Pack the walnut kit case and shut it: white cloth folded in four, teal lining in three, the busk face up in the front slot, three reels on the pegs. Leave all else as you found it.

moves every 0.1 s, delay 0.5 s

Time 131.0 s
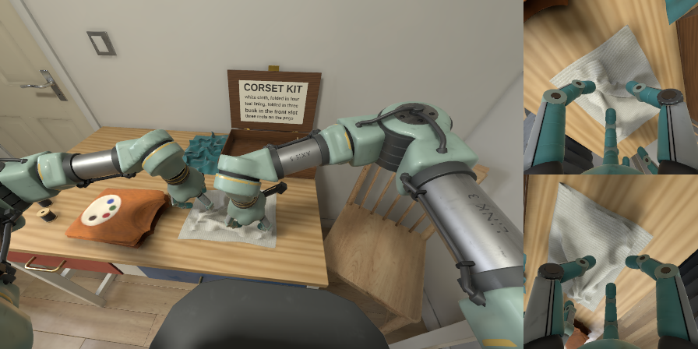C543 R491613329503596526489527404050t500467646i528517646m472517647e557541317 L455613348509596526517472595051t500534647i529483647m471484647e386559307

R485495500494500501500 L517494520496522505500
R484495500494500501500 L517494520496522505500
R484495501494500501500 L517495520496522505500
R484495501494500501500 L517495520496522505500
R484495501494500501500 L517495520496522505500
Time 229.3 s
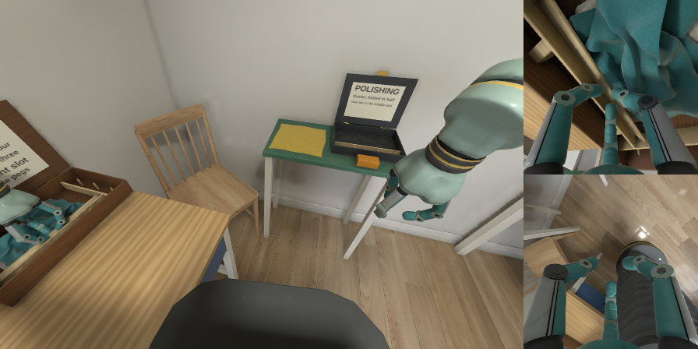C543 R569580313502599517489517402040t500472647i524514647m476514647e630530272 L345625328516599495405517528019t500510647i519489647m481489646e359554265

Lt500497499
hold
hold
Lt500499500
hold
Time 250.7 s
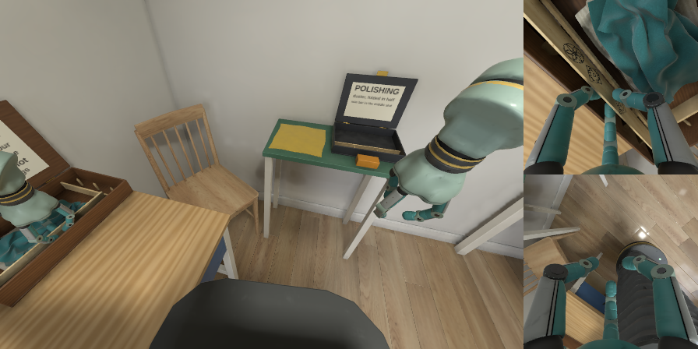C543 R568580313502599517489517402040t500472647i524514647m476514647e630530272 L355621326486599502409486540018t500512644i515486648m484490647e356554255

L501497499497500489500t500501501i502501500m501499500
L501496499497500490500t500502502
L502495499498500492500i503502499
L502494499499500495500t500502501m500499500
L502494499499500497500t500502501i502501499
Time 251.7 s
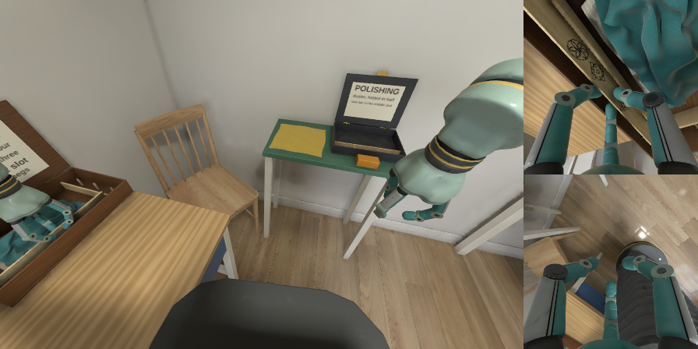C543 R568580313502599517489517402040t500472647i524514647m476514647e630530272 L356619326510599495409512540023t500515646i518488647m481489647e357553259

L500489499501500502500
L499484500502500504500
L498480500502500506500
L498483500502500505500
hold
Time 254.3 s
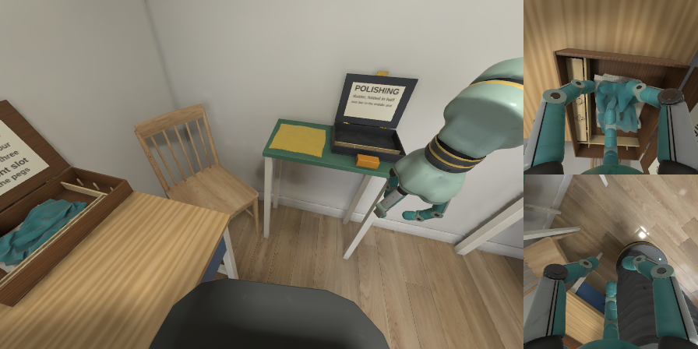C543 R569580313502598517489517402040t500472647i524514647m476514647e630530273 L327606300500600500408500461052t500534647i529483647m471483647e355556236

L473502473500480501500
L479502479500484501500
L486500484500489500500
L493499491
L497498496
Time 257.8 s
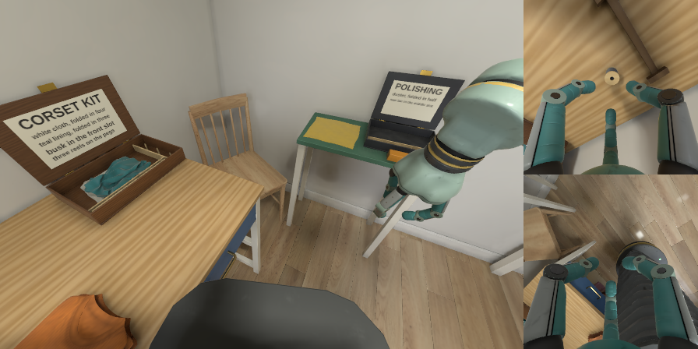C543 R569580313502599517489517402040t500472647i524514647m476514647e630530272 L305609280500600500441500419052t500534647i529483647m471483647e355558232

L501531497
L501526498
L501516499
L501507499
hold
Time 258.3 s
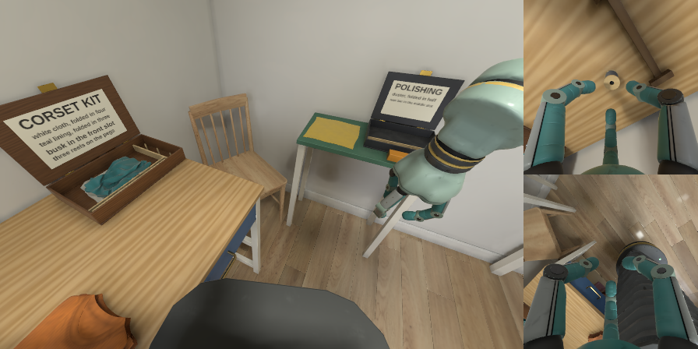C543 R569580313502599517489517402040t500472647i524514647m476514647e630530273 L305617279500600499441500419052t500534647i529483647m471483647e356561231

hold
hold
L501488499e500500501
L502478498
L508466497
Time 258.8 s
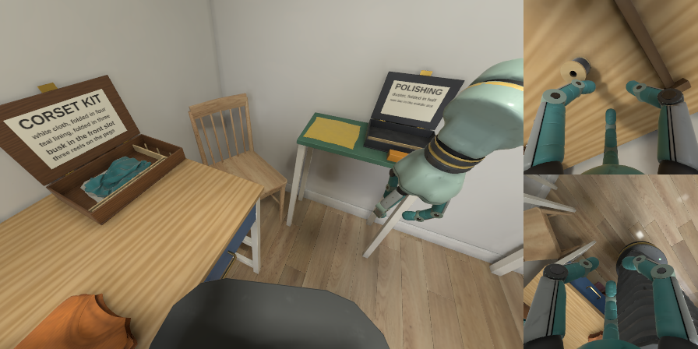C543 R569580313502599517489517402040t500472647i524514647m476514647e630530273 L305626279500600500441500419052t500534647i529483647m471483647e356564231

L516461494
L528464491
L536472489
L536481489
L528487491e505504480
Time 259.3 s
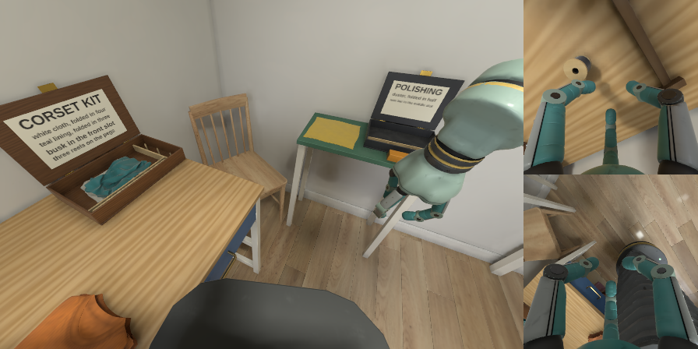C543 R569580313502599517489517402040t500472647i524514647m476514647e630530273 L305621279500600500441500419052t500534647i529483647m471483647e356563230

L517493495e503504490
hold
hold
hold
hold
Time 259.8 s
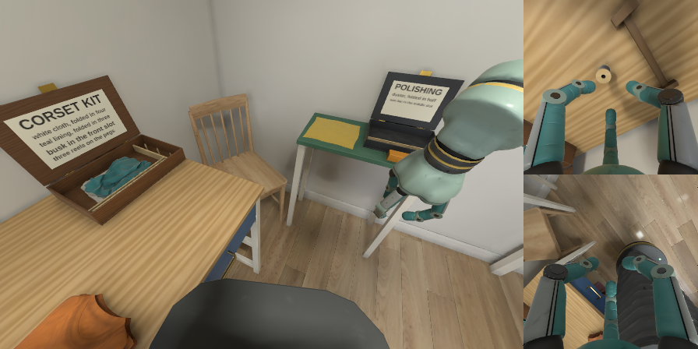C543 R569580313502599517489517402040t500472647i524514647m476514647e630530273 L318610275499600500441499419052t500534647i529483647m471483647e358561218

L502510499
L502522499
L502532499
L502534499
L502531499
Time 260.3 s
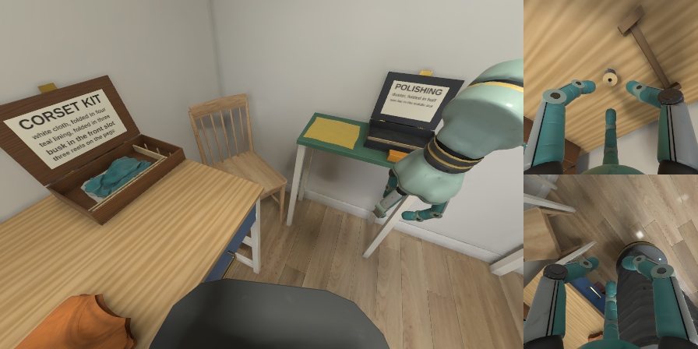C543 R569580313502599517489517402040t500472647i524514647m476514647e630530273 L319610275500600500441500419052t500534647i529483647m471483647e358562217

L502527499
L501517499
hold
hold
hold
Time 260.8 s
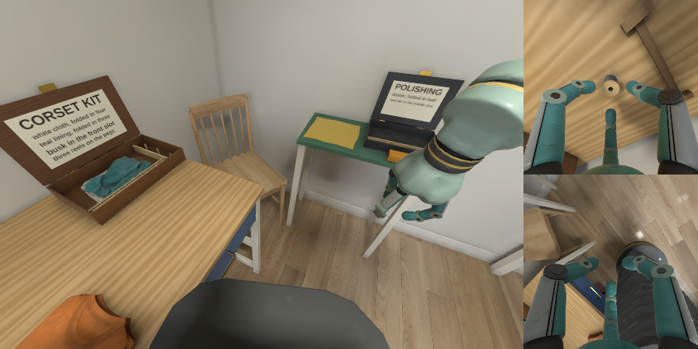C543 R569580313502599517489517402040t500472647i524514647m476514647e630530273 L320622275500600499441500419052t500534647i529483647m471483647e359567217

Lt500496500i496502500m504502500
Lt500488500i489506500m511506500
Lt500488500i489506500m511506500
Lt500488500i489507500m511507500
Li495503499m506503499
Lt500496498i494504497m506504497
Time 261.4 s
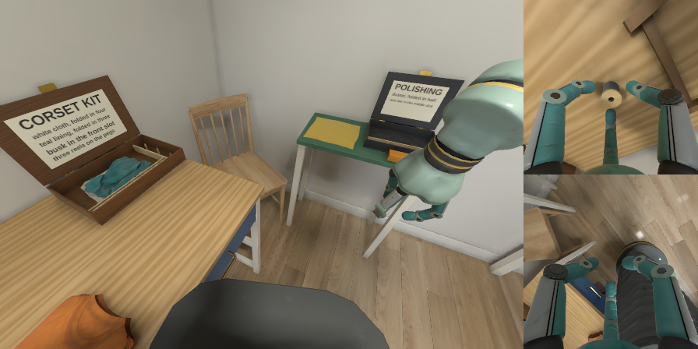C543 R569580313502599517489517402040t500472647i524514647m476514647e630530273 L320627275500600500441500419051t500533647i529483647m471483647e359569217

Lt500492495i488507493m512507493
Lt500488493i483510490m517510490
Li484509491m516509491
Li485508492
Lt500488495
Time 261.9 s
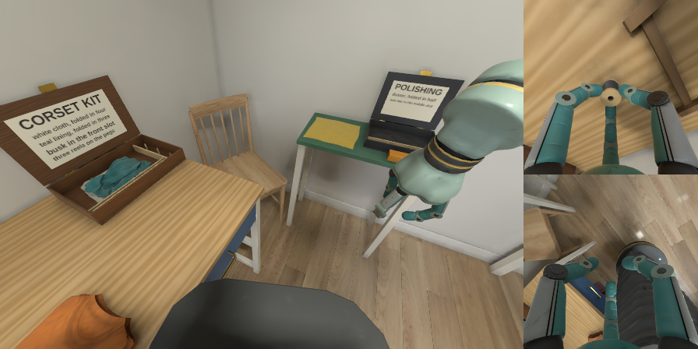C543 R569580313502599517489517402040t500472647i524514647m476514647e630530273 L320626275500600500441500419027t500521647i519489647m481489647e359569217

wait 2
L501489499e500499500
L501478498e499494500
L501462499
L500452501500499500500
L497450509500495500500
L493454519500489500500
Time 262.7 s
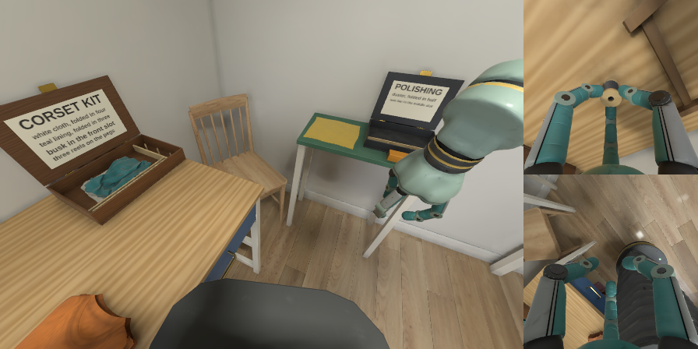C543 R569580313502599517489517402040t500472647i524514647m476514647e630530273 L320626275500600500441500419025t500521646i518490646m482490646e359569217

L489466529500484500500
L486476535500481500500
L485484538500480500500
L485485538500480500500
L485486537500480501500
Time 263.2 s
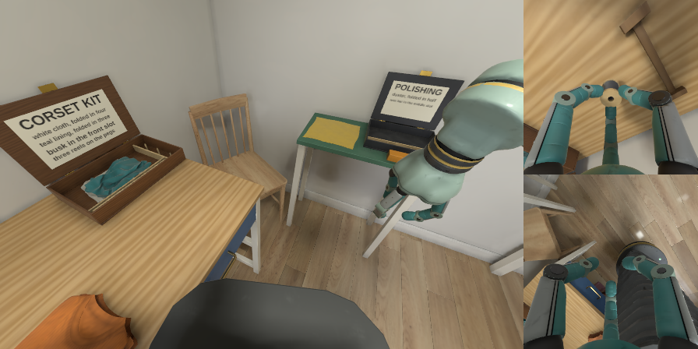C543 R569580313502598517489517402040t500472647i524514647m476514647e630530273 L319610276500600500444500417025t500521646i518490646m482490646e357561220

L486486535500481501500
L489489528500484501500
L492491521500488501500
L496494511500493501500
hold
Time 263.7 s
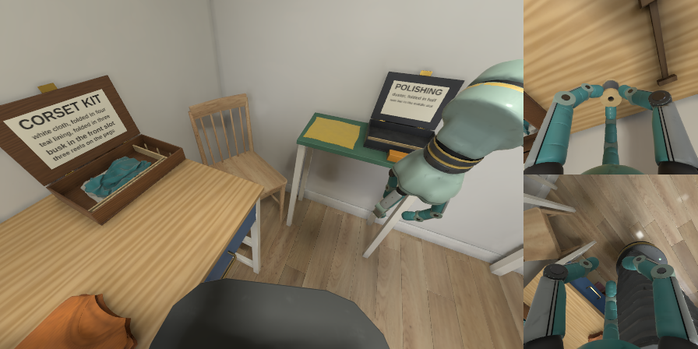C543 R569580313502599517489517402040t500472647i524514647m476514647e630530273 L313601292501600500468500405025t500521646i518490646m482490646e355554239

hold
L501498499501500500500
hold
hold
hold
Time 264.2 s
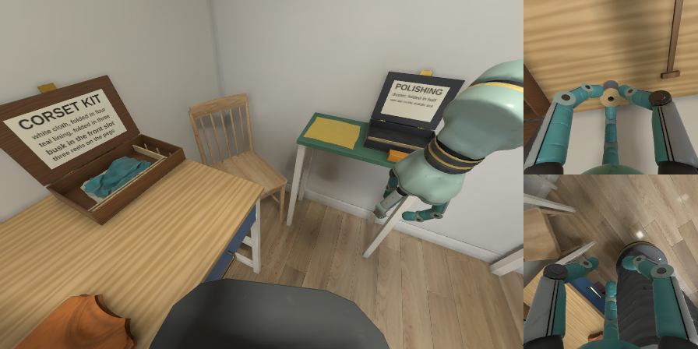C543 R569580313502599517489517402040t500472647i524514647m476514647e630530272 L309598302500600499488499401025t500521646i518490646m482490646e356552251

B507499496
B518497489
B531494480
B541491474
L503498504 B549490469
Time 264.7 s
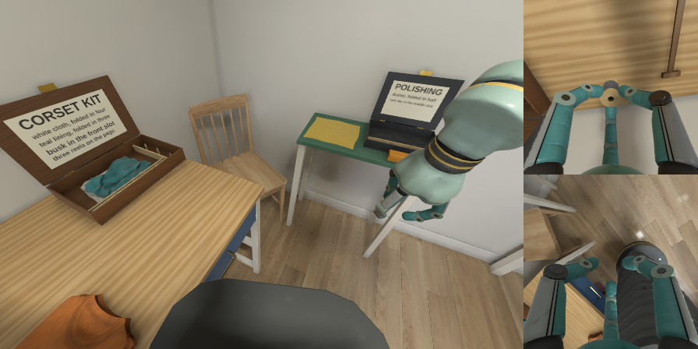C543 R569580313502598517489517402040t500472647i524514647m476514647e630530272 L309598302500600500488500401025t500521646i518490646m482490646e356552251

B553489467
B552489467
B548490471
B540492475
B529494482
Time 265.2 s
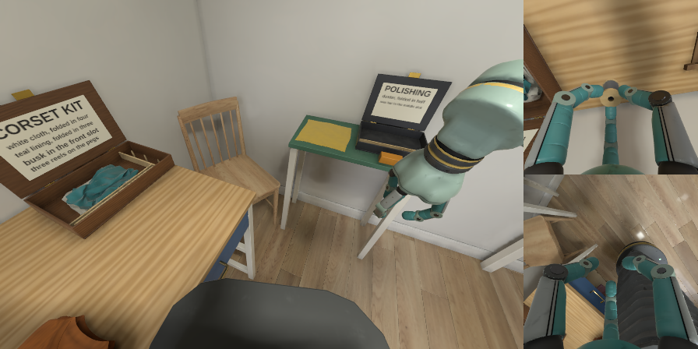C543 R569580314502598517489517402040t500472647i524514647m476514647e631530273 L309598303500600500488500401025t500521646i518490646m482490646e356552252

B515497490
B508500495
B512503492
B524505485
B537506477
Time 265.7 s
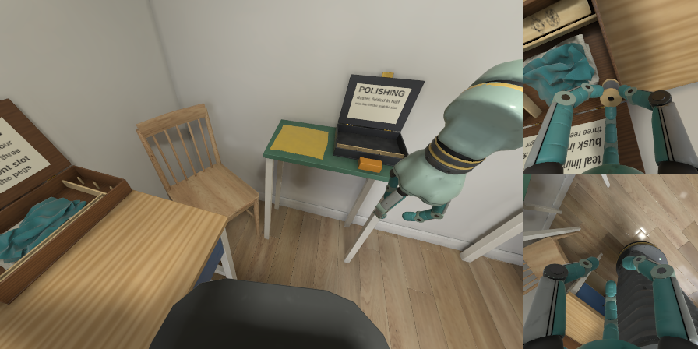C543 R568580312502599517488517402040t500472647i524514647m476514647e631530271 L309598301500600500488500401025t500521646i518490646m482490646e356552251

B547507472
B552508468
B553508467
B551508468
B545507472
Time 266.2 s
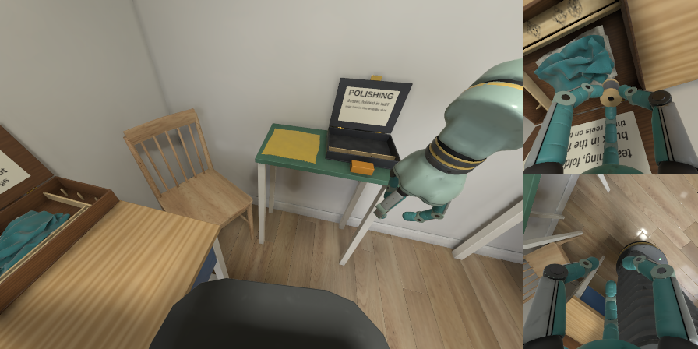C542 R569580314503598518489518402040t500472647i524514647m476514647e631530276 L309598303500600501488501401025t500521646i518490646m482490646e356552255

B536506478
Li486509493m515509492 B524504485
B512502493
hold
hold
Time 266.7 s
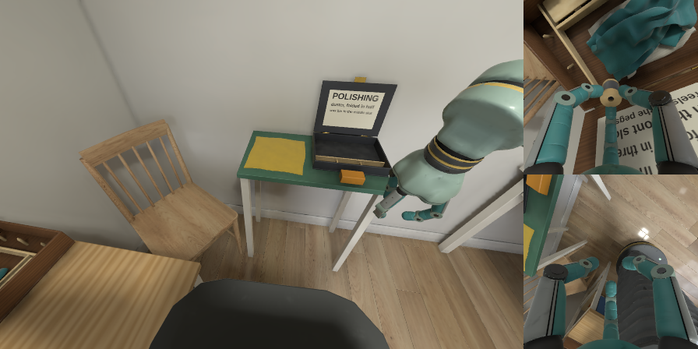C543 R569580313502599517489517402040t500472647i524514647m476514647e631530272 L309598302500600500488500401025t500521646i518490646m482490646e356552253

hold
hold
hold
hold
hold
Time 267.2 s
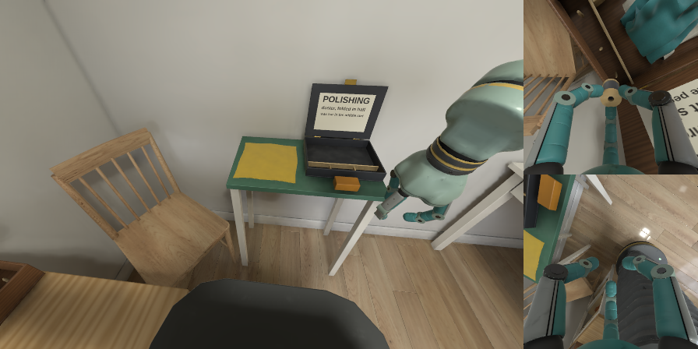C543 R569580312502598517489518402040t500472647i524514647m476514647e631530272 L309598301500600500488500401025t500521646i518490646m482490646e355552250

hold
hold
L501498499
hold
hold
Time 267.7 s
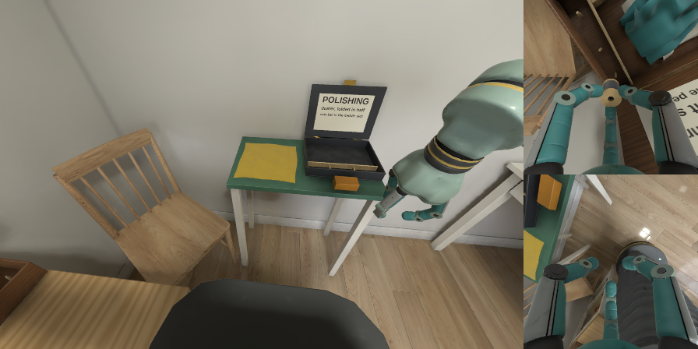C543 R569580313502599517489517402040t500472647i524514647m476514647e630530272 L309598302500600500488500401025t500521646i518490646m482490646e356552250

L496501500
L491503501
L488505501
L489505502
hold
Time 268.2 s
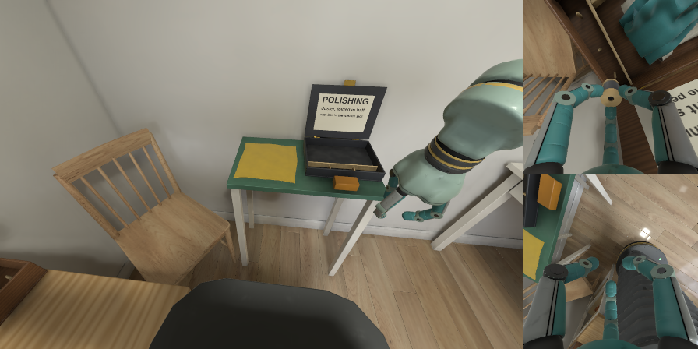C543 R569580313502599517489517402040t500472647i524514647m476514647e630530272 L309598302500600500488500401025t500521646i518490646m482490646e356552251

hold
hold
hold
L500507498
L500517497
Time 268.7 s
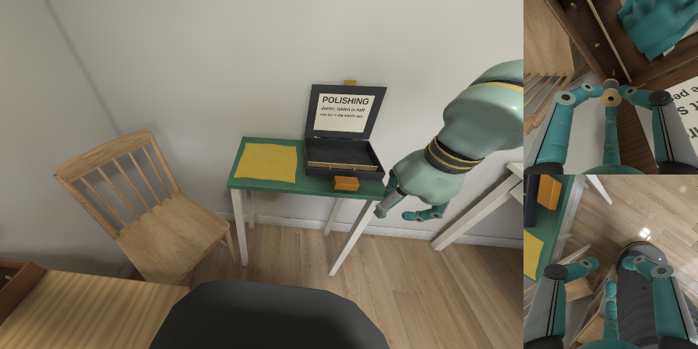C543 R569580313502599517489517402040t500472647i524514647m476514647e630530272 L305600303500600500488500401025t500521646i518490646m482490646e357551256

L499527496
L500530496
L500529496
L501524497
L501514498
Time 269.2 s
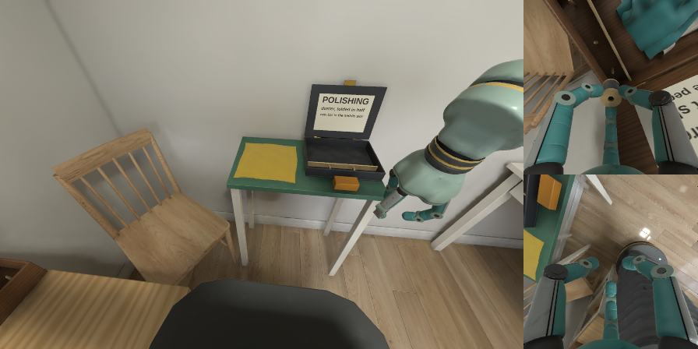C543 R569580313502598517489517402040t500472647i524514647m476514647e630530272 L304602303500600500488500401025t500521646i518490646m482490646e356551256

hold
hold
hold
L501498499
L501500499
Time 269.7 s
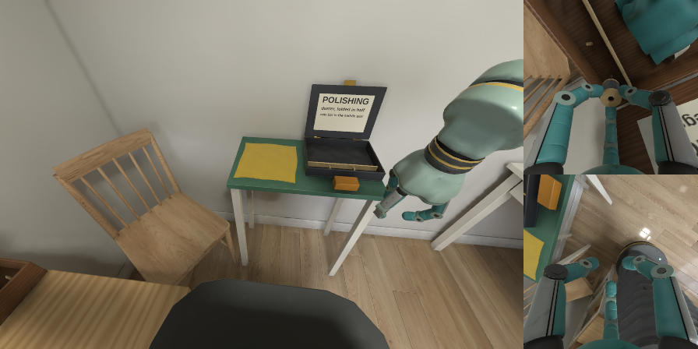C543 R569580313502599517489517402040t500472647i524514647m476514647e630530272 L304614302500600500488500401025t500521646i518490646m482490646e356553255

L501503499
L501505499
L501505499
L501505499
L502505499
L501505499
L501505499
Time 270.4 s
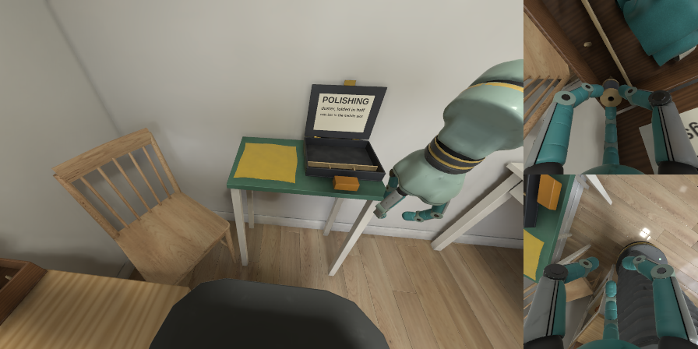C543 R569580313502599517489517402040t500472647i524514647m476514647e630530272 L304616302500600500488500401025t500521646i518490646m482490646e356553255

L501505499
L501505499
L501505499
L501504499
hold
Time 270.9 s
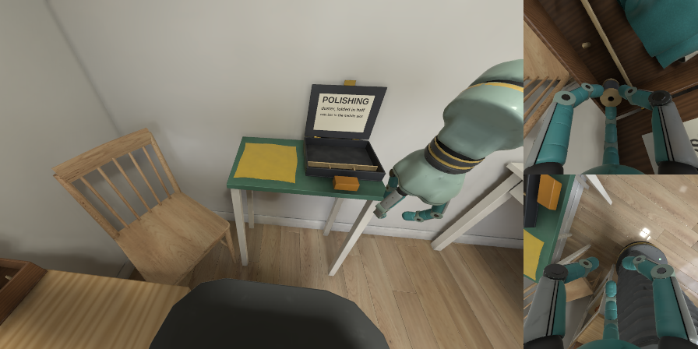C543 R569580313502599517489517402040t500472647i524514647m476514647e630530272 L304619302500600500488500401025t500521646i518490646m482490646e356554255

Li485507492m514510492
hold
hold
Lt500492497i491505496m510506496
L501496499t500498499i498502499m503501499
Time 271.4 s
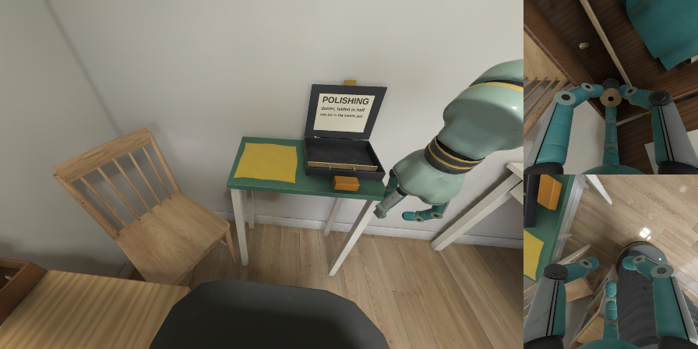C543 R569580313502599517489517402040t500472647i524514647m476514647e630530272 L304622302500600500488500401025t500521646i518490646m482490646e356554256

L502494498t500501500i501500500m500499500
L502490498t500502500i502499500m499499500
L503485497t500503500i503498500m497498500
L504479497t500505500i505497500m495497500
L507470497500501500500t500510500i509495500m491494499
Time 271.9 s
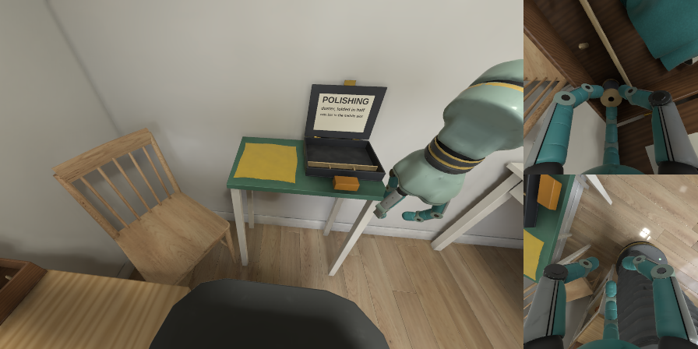C543 R569580313502599517489517402040t500472647i524514647m476514647e630530272 L304622302500600500488500401026t500522646i518489646m481490647e356554256

L509463496500503500500
L509467496500510500500i506497500m495496500
L508476496500516500500
L506487497500521500500
L506493498500523500500
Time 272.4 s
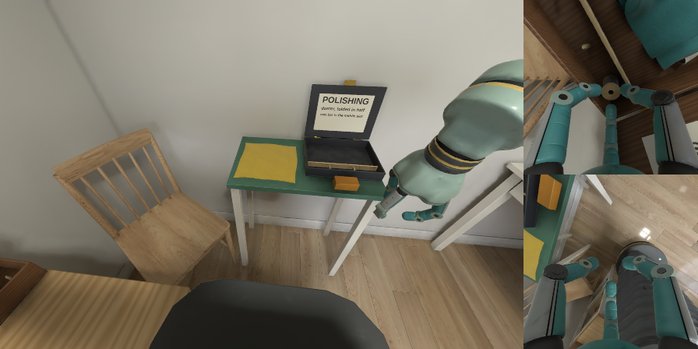C543 R569580313502599517489517402040t500472647i524514647m476514647e630530272 L305617302500600500488500401036t500526646i522487646m477488647e356553253

L505497498500523500500
L505499497500523500500
L504500497500523500500
L504500497500523500500
L503501497500523500500e499503499
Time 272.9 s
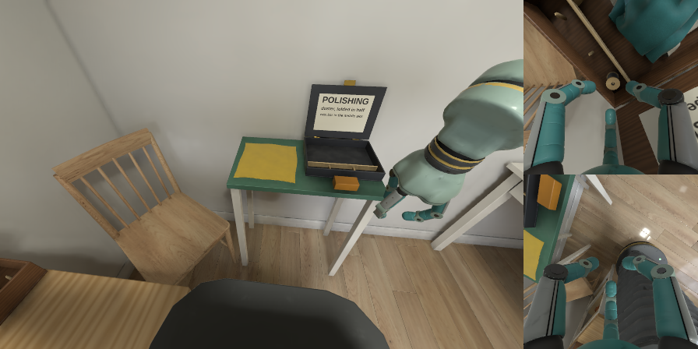C543 R569580313502598517489517402040t500472647i524514647m476514647e630530273 L307607301500600500469500405051t500534646i529483646m471483647e355552248

L503501497500523500500
L503502498500523500500
L504501498500523500500
L504501498500523500500
L504501497500522500500
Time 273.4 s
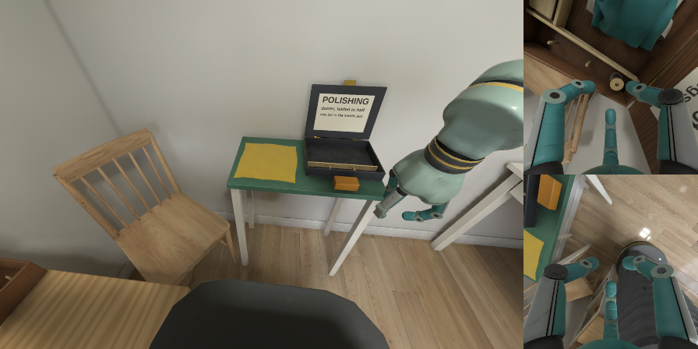C543 R569580313502599517489517402040t500472647i524514647m476514647e630530272 L309607300500600500439500421051t500534646i529483646m471483647e355552246

L503501497500522500500
L503502497500522500500
L503501498500519500500
L502501498500514500500
L502499498500508500500
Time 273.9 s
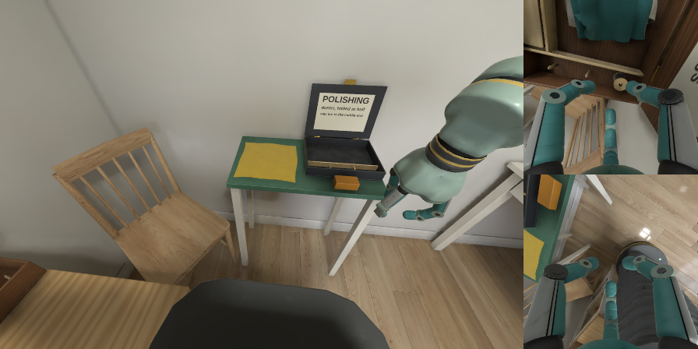C543 R569579313502598517489517402040t500472647i524514647m476514647e630529272 L310608299500600500414500449051t500534646i529483646m471483647e355551245

hold
hold
hold
B500500501
B498498508
